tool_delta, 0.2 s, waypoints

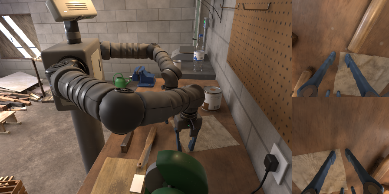R 149 546 601, -1 100 5, -99 0 -15, 33. L 115 546 812, 1 100 -5, 99 -1 16, 33. Camera 562, -2 45 89, 100 4 0

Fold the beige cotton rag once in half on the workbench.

R500496505500500500483 L500504504501500501483
